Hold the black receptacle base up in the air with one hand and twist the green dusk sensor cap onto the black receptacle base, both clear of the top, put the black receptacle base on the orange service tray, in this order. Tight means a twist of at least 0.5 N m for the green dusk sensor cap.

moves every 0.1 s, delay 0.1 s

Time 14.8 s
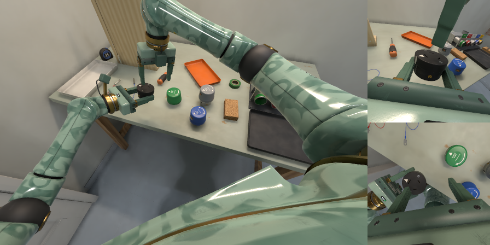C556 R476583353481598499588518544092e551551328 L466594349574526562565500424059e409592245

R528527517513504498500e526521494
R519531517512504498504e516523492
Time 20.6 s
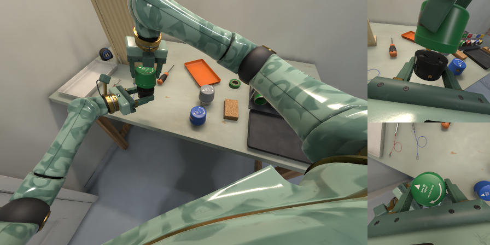C556 R465576350471594517593524528073e548551327 L466594349574526562565500424059e410592245

R499504498
R500504498
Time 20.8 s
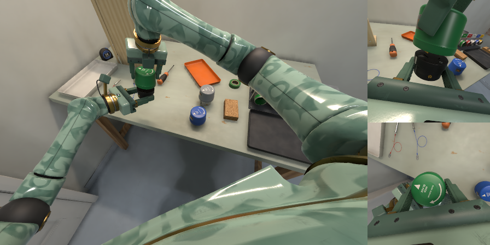C556 R465577350470594517593524528073e548552327 L466594349574526562565500424059e410592245

R499505498e499508498
R499505498
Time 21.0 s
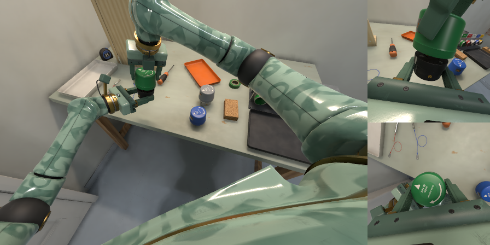C556 R465578350470594517593524528073e548554327 L466594349574526562565500424059e410592245

R499505498
R499505498
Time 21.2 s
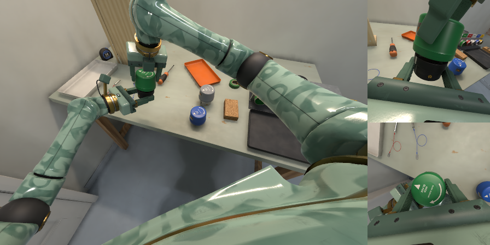C556 R465579350470594517593524528073e548555326 L466594349574526562565500424059e410592245

R499504499
R499504499
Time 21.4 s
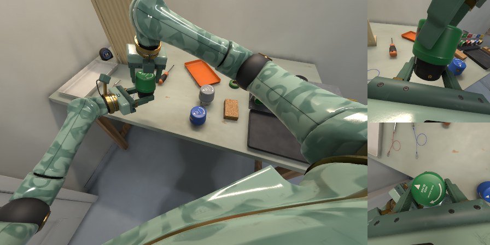C556 R464581349470594517593524528073e547555326 L466594349574526562565500424059e409592245

R499504498
R500502499500502500500
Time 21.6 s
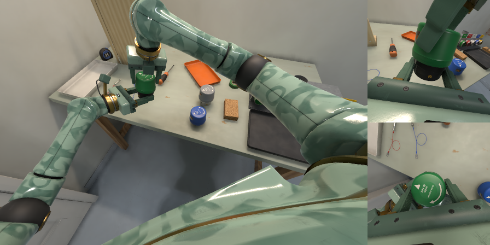C556 R464582349470594517593524528073e547556326 L466594349574526562565500424059e410592245

R500501499499506500500
R500500500498511499500
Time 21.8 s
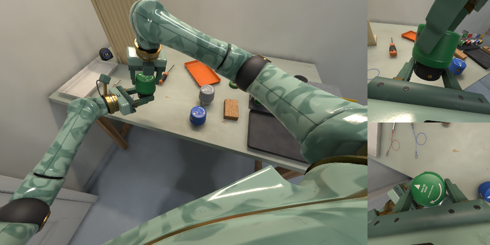C556 R464582349471594517593524526073e547556326 L466595349574526562564500423059e409592245

R500499500497515498500
R500499500497516498500
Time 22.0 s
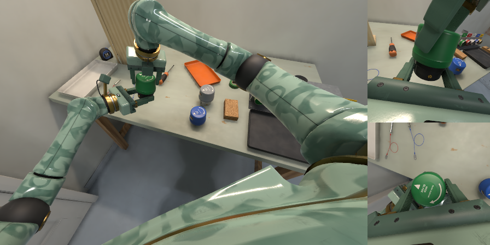C556 R464582349474595518596523517073e546554326 L466594349574526562564500423059e409592245

R501499500497515498500
R501499500498512499500
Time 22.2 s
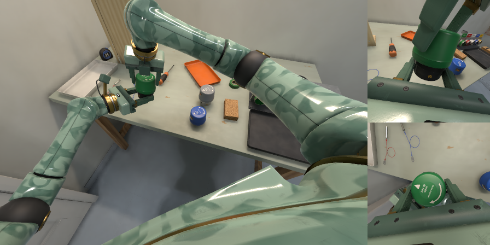C556 R464582349477595518597522509073e545553326 L466594349574526562564500423059e410592245

R500499500499509499500
R500499500499506500500
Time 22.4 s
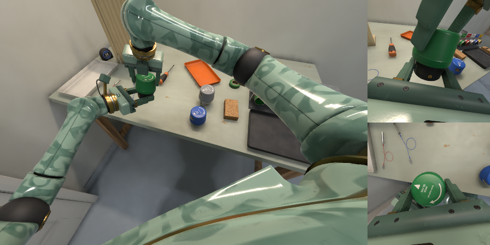C556 R465582349480596519598521499073e544551327 L466594349575526561564500423059e410592245

hold
hold
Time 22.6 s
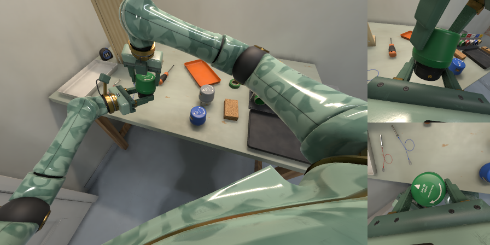C556 R465582349481596518598520497073e544550327 L466594349575526561564500423059e410592245

R500500499500502500500
R500500499500503500500
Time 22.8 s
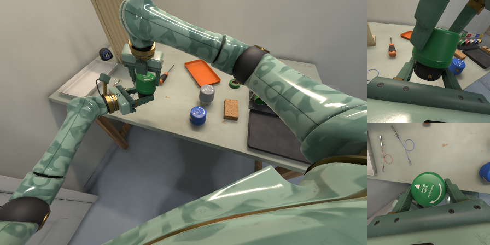C556 R465582349481596519598520496073e544550327 L466594349575526561564500423059e409592245

hold
R500499500
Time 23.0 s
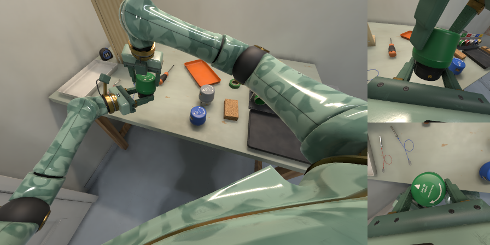C556 R465582349481596519598520495073e544550327 L466594349575526561564500423059e410592245

R500499500499503500500
hold
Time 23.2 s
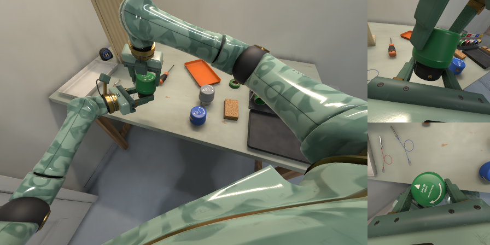C556 R465582349481597518598520495073e544550327 L466594349575526561563499423059e409592245

hold
R500500500500503500500
hold
R500499499500500500500 L500499499500500500500
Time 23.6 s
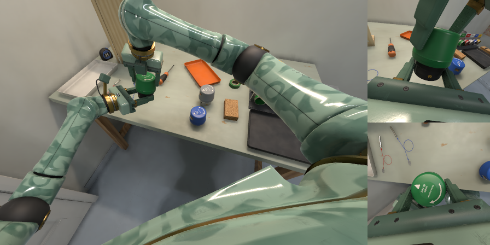C556 R465582349481597518598520494073e544550327 L466594349575526561563499422059e410592245

hold
hold
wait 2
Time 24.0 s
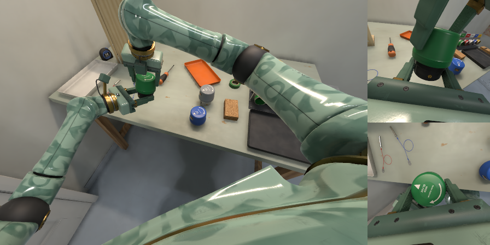C556 R465582349481597518598520495073e544550327 L466594349575526561563499422059e409592245

R501497500
R501496500
R501496500
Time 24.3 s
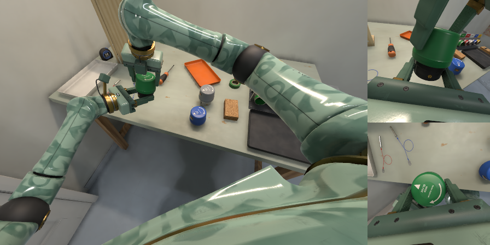C556 R465581349481597518598520495073e544550327 L466594349575526561563499422059e409592245

hold
hold
L500499499
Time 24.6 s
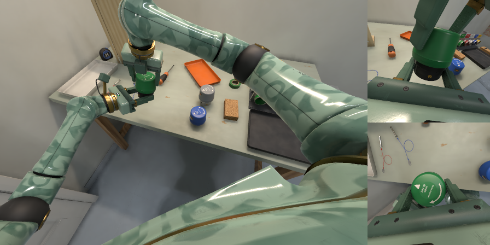C556 R465581349481597518598520495073e544550327 L466594349575526561563499422059e409592245

hold
hold
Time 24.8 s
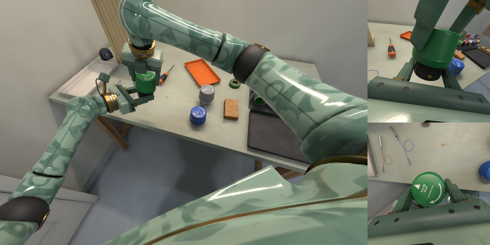C556 R465581349481597518598520495073e544549327 L466593349575526561563499422059e409591245

hold
L500501499500500500531
hold
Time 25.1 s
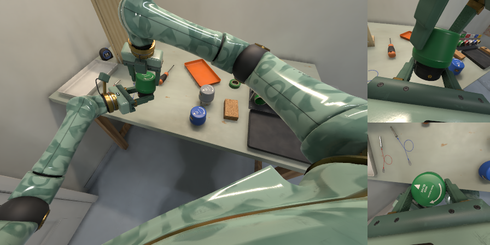C556 R465581349481597518598520495073e544549327 L466594349575526561563499422067e409591245

hold
hold
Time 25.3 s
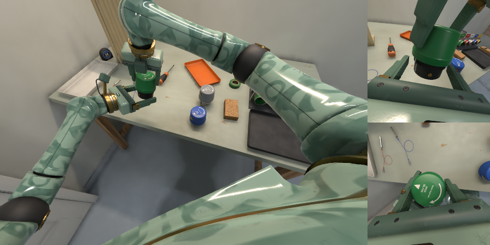C556 R465581349481597518598520494073e544549327 L466594349575526561563499422090e409592245

hold
L497498497
L492498493
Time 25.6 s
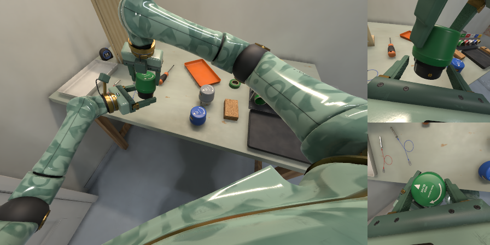C556 R465581349481597518598520495073e544549327 L466594349575526561563499422090e409592245

R504498502 L485496488
R509497506 L480492483
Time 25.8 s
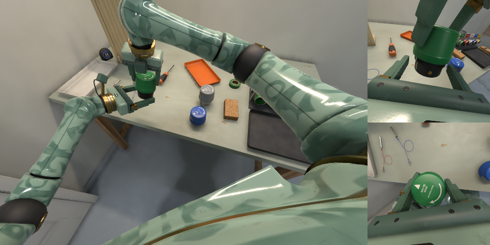C556 R465581349481597518598520495073e544549327 L464593347575526561563499422090e406591242

R516496513501500499500 L479492481
R524496520 L482493483
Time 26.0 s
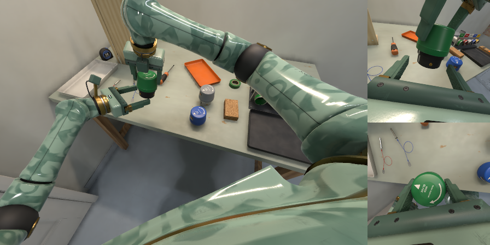C556 R468580352481597518598520495073e547549327 L459592343575526561563499423090e402591238

R531498526502499498500 L487494489
R537500531503499497500 L492496493
